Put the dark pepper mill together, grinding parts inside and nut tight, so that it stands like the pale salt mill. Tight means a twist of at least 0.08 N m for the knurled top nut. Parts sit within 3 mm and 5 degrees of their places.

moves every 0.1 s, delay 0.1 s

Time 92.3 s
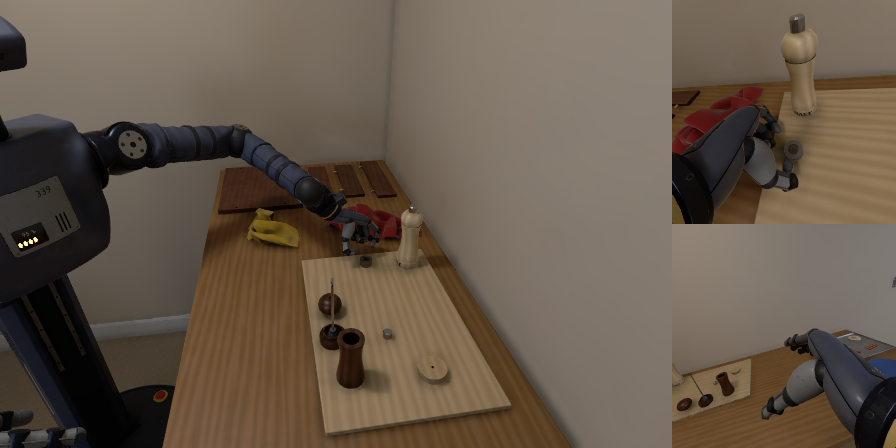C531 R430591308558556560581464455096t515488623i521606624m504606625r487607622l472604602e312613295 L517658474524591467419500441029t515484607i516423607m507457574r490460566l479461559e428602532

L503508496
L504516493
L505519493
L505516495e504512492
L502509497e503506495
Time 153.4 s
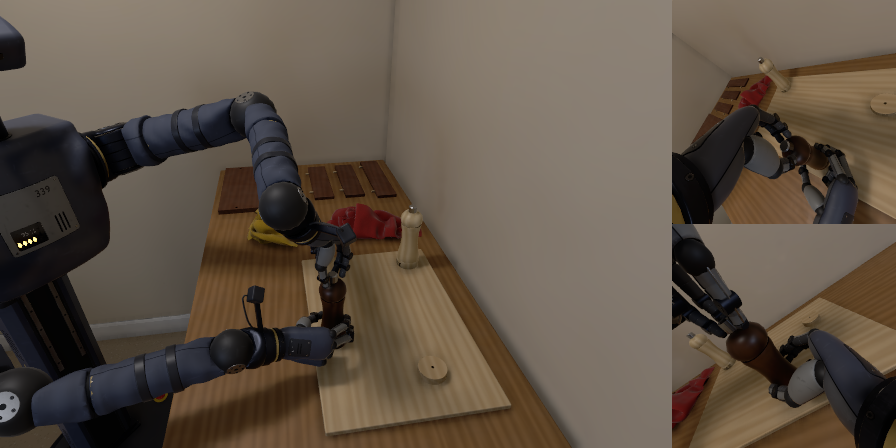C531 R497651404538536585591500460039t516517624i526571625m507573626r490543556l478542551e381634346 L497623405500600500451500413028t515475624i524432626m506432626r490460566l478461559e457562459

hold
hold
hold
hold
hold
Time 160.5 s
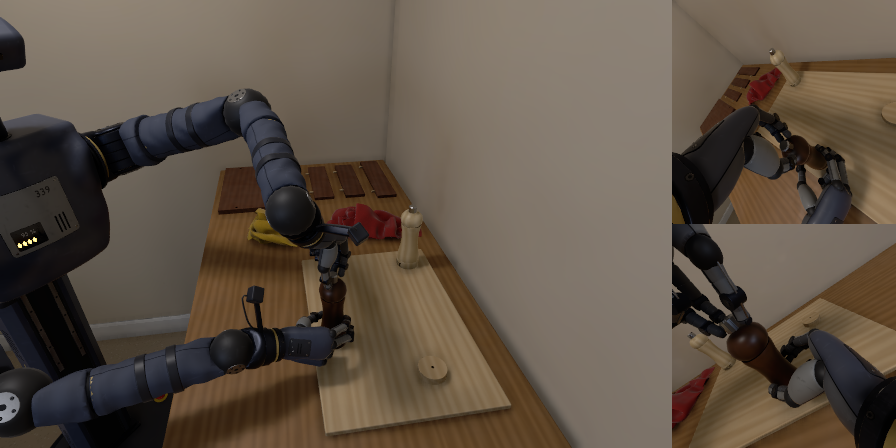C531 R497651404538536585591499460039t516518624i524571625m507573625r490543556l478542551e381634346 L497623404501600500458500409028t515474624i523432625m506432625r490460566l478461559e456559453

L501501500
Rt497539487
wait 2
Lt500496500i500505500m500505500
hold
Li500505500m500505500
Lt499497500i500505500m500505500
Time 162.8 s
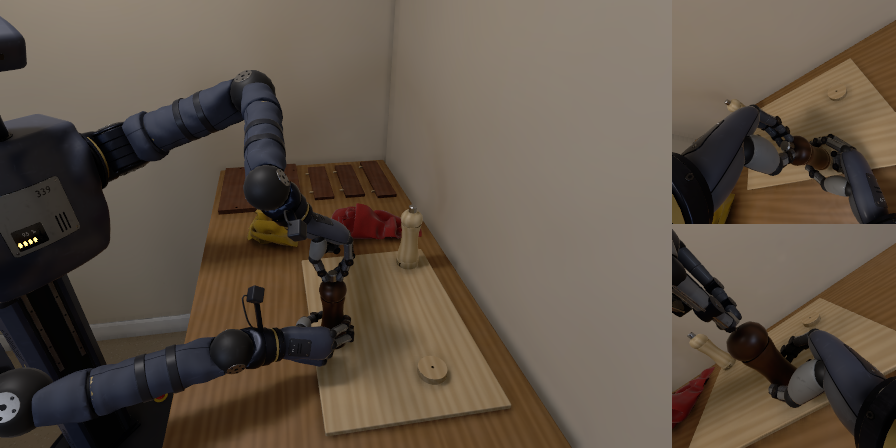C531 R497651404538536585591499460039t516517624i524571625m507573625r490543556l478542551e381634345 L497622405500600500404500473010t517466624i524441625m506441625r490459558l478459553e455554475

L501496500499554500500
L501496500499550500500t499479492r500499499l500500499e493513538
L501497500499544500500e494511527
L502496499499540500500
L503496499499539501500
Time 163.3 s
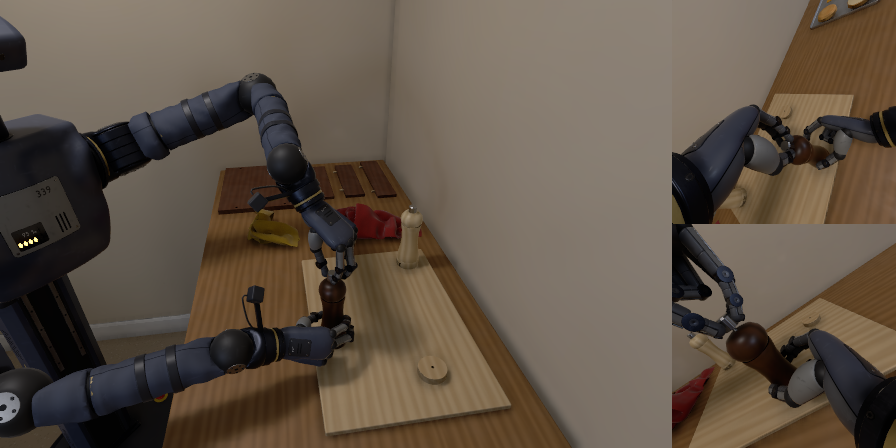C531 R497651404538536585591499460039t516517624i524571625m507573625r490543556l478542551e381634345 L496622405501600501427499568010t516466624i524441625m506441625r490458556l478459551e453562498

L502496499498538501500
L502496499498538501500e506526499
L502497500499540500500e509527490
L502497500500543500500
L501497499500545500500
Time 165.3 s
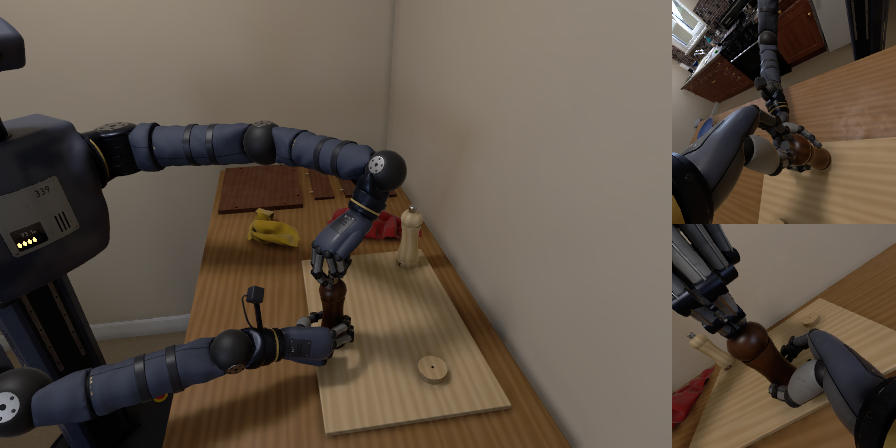C531 R497651404538536585591499460039t516517624i524571625m507573625r490543556l478542551e381634346 L497623405500600501572499570015t516469624i525439625m506439625r490458556l478459551e460578475

L500502502499445500500t500506500i500492500m500493500r500502503l501502503
L500501500499449500500t499504500i499495500m500495500r500501506l501502505e487487548
L500502499499453500500r500501505l500501504
L500501499499456500500l500500502
L500502499499460500500r500500502l500500502e491480515
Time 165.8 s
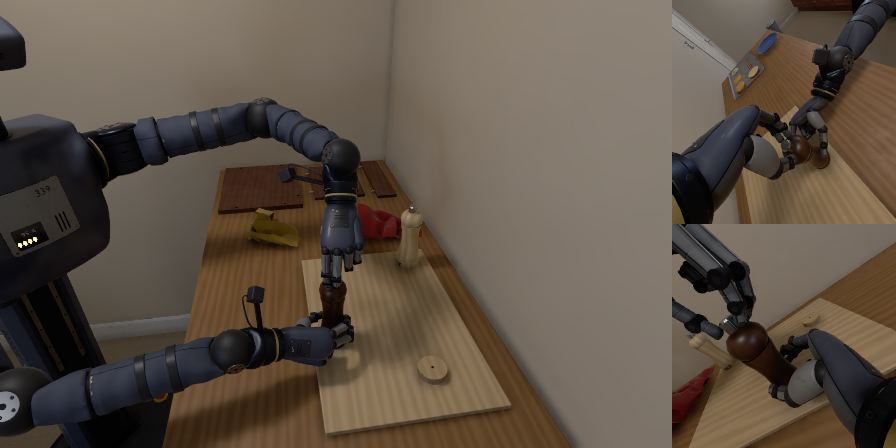C531 R497651404538536585591499459039t516517624i525571625m507573625r490543556l478542551e381634345 L497623405500600501493499600027t515474624i524432625m506432626r491460561l479461555e456573495

L500501499499461500500
L501501499500461500500r500500502
L501501499500462500500r500500502l500500502e499481490
L501501499500461500500
L501500499500457500500r500500502
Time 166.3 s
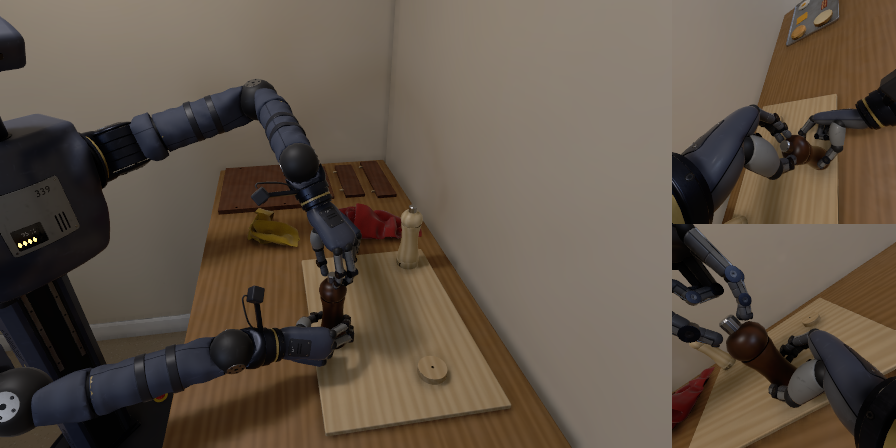C531 R497651404538536585591500459039t516517624i525571625m507573625r490543556l478542551e381634346 L497623405500600500423500564028t515475624i524432625m506432626r491460564l478461558e453561496

L501501499500452500500l501500501e505484468
L501501499500449500500
L502501499500446500500e505488450
L502502499501444501500
L502501499501444501500
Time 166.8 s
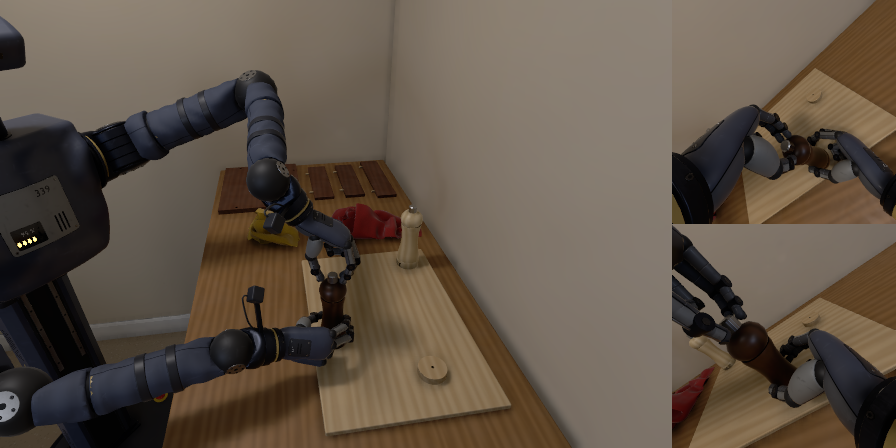C531 R497651404538536585591500459039t516517624i525571625m507573625r490543556l478542551e381634346 L497623405501600499403501477028t515475624i524432625m506432626r491460566l479461559e456555474

L501501499501444501500e501505447
L500501499501444501500
L499502498501458501500
L500502499500481501500
hold
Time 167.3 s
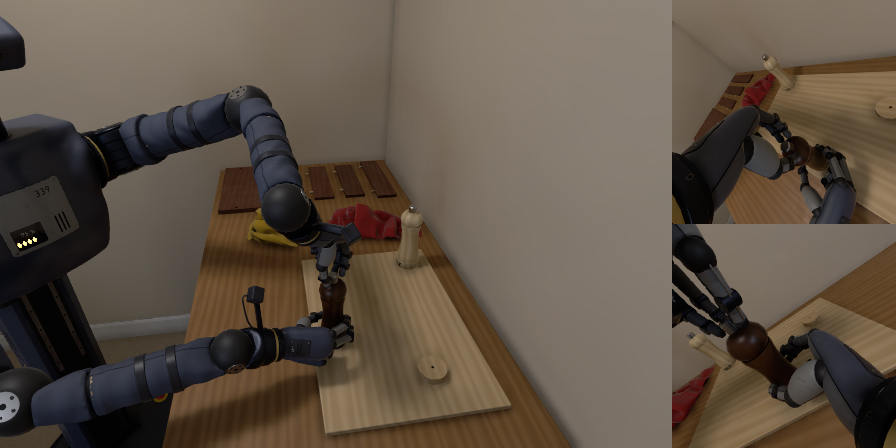C531 R497651404538536585591500460039t516517624i525571625m507573625r490543556l478542551e381634346 L497623405501600500454500411028t515475624i524432625m506432626r491460566l479461559e456559455

L501501501
hold
hold
hold
hold
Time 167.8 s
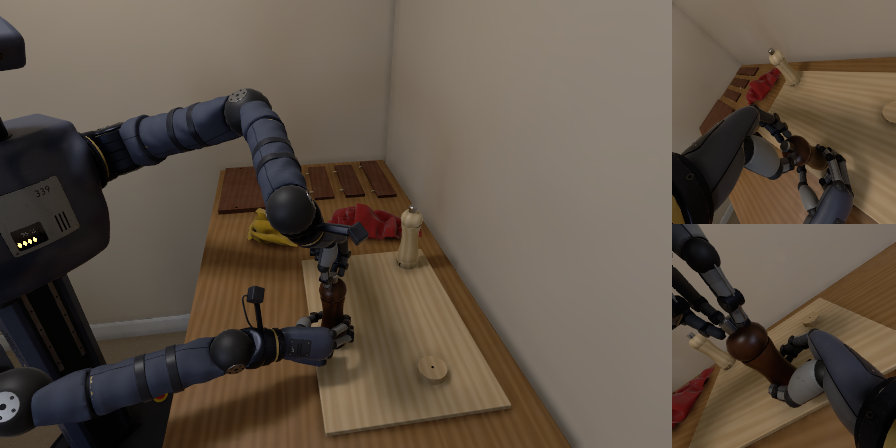C531 R497651404538536585591500459039t516517624i525571625m507573625r490543556l478542551e381634346 L497623405500600500457500410028t515475624i524432625m506432626r491460566l479461559e456559454

Lt500496500i500505500m500506500
hold
Lt500496500i500505500m500506500
Lt500496500i500505500m500506499
Li500505500m500506500
Lt500499500i500505500m500503500
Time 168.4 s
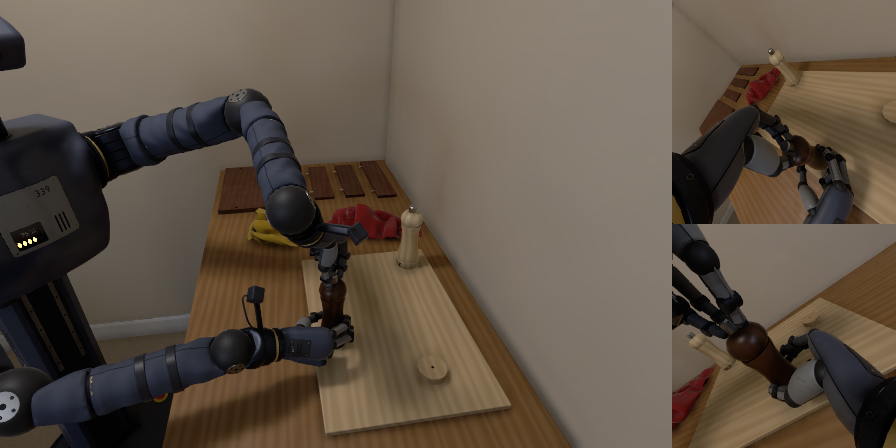C531 R497651404538536585591500459039t516517624i525571625m507573625r490543556l478542551e381634346 L497623405500600500457500410016t515470624i524439625m506440626r491460566l479461559e456559454

Lt500501500i500505500m500500499
Lt500494498i500502499m500504498
Rt497539487 Lt502483495i499506497m499508496r499500498l500500498
Lt502480494i498507497m499510497r500500497
L501499499m499509496l500500497
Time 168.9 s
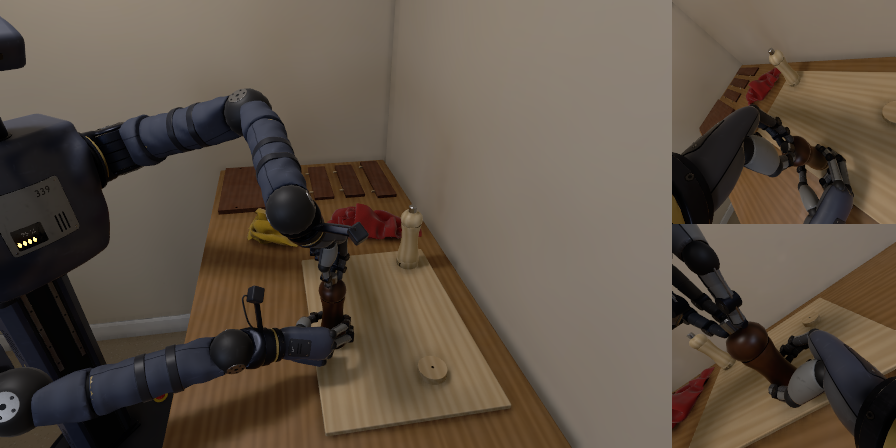C531 R497651404538536585591500460039t516517624i525571625m507573625r490543556l478542551e381634346 L497623405500600500457500410013t515469624i524442625m506441625r490460565l479461559e456560454

L501496499r500500497
L501493500500505500500r500500497l501499498
L501495500500525500500i499508497l501499498e499488519
L501497500500545500500t501482494i499509497m500510496r500500497l500499498e499485536
L500497501500554500500t501479493i498510496m500511495l500500498
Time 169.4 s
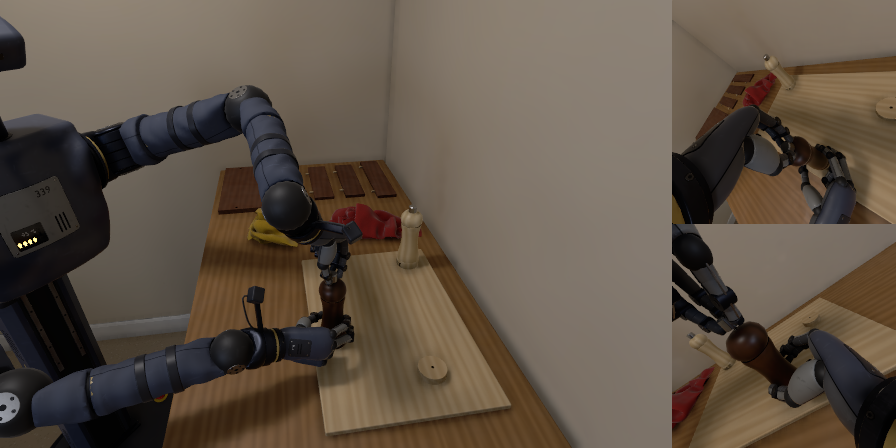C531 R497651404538536585591500460039t516517624i525570625m507573625r490543556l478542551e381634346 L497622404500600500443500418012t516468624i524441625m506442625r490460561l479460555e456557457

L500497501500555500500t501477491i498511495m500512494r500499497l500500498e499495551
L501497500499555500500t501476490i497512495m499513493l500499498
L501497500499555500500t501476491e495506553
L501497500499554500500i498511496r499499499l500499499
L501497500499553500500
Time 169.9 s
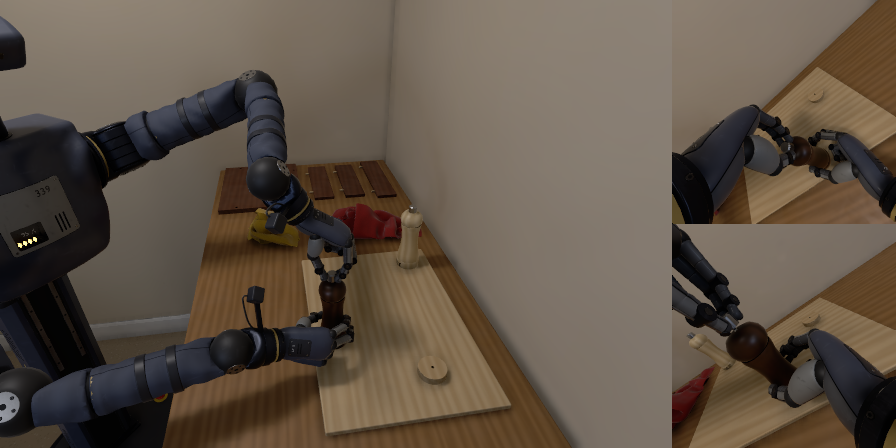C531 R497651404538536585591500460039t516517624i526571625m507573625r490543556l478542551e381634345 L497622405500600501401500516011t516468624i523442625m506442625r491459557l478459552e454558488

L501497500499547500500e494513532
L502497501499541500500t500477491r500499499l500500499
L502497500499538501500
L502497499499538501500
L502497499499538500500e505527502
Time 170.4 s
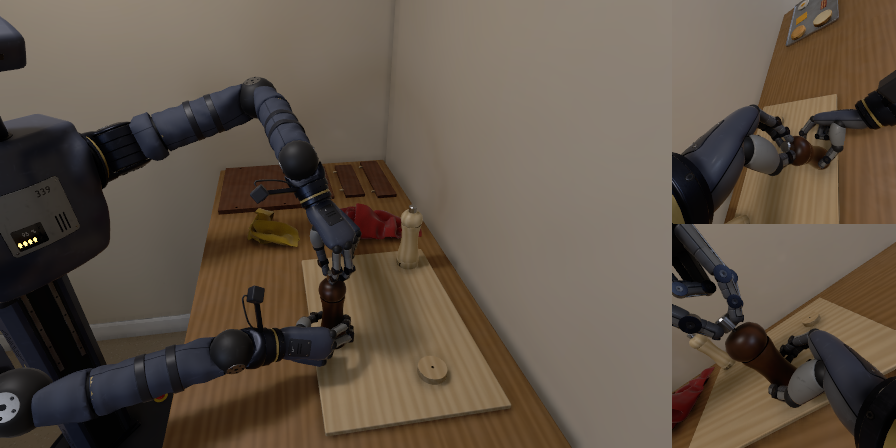C531 R497651404538536585591500460039t516517624i525571625m507573625r490543556l478542551e381634345 L497622405500600501444499583011t516468624i524442625m506442625r490458556l478458551e453566499

L503497500499539501500
L503497501499541501500
L501497499500544501500
L501497499500548500500
L502497499500552501500
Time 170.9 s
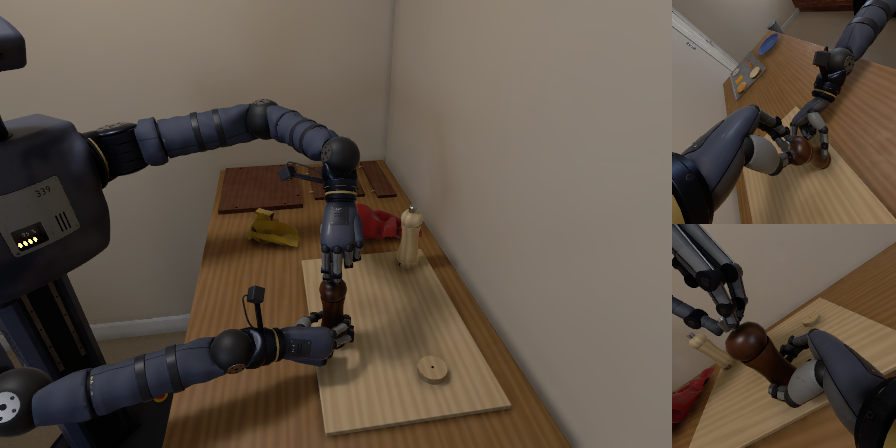C531 R497651404538536585591500460039t516517624i526571625m507573625r490543556l478542551e381634346 L497622405500600501510499600011t516467624i524442625m506442625r490458556l478458551e457576493

L502497499500555501500e509500437
L501497498500555501500t499477491r500499500
L500497498500540500500
L499497499501517501500
hold
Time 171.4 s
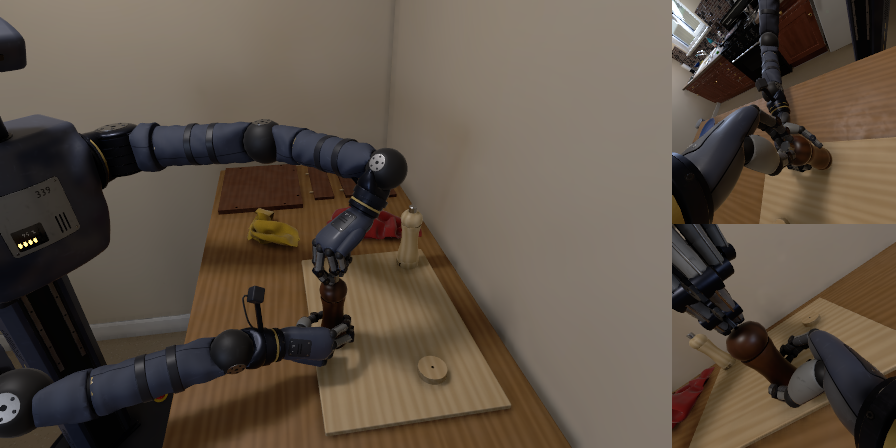C531 R497651404538536585591500460039t516517624i526571625m507573625r490543556l478542551e381634346 L497622405500600499586501551011t516467624i524442625m506442625r490457556l478458551e460578462

L500497501501501500500
Rt498540487i496478493
Lt499479492i498510496m500512494
L501500499t499490497i499505498m500506497
L501505500500499500500t500501500i500499500m500499500
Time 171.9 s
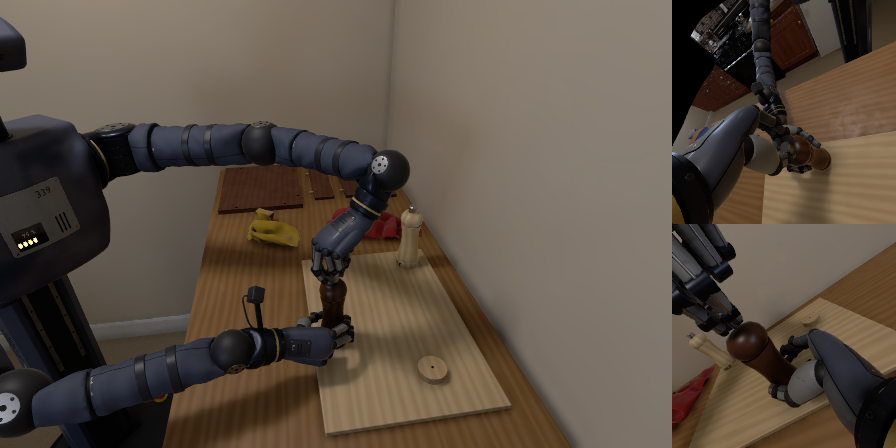C531 R497651404538536585591500460039t516517624i525571625m507573625r490543556l478542551e381634345 L497622405500600500587500549011t516467624i524442625m506441626r490457556l478458551e460578461

L501506500500483500500t500502500i500498500m500498500
L501505501501461500500t500503500i500497500m500497500e500501554
L501502502500448500500t500503500i500496500m500497500e495497568
L500502502499444500500t500505500i500492500m500492500r500501502l500501501
L500501500499447500500r500502506l501502505e489491551
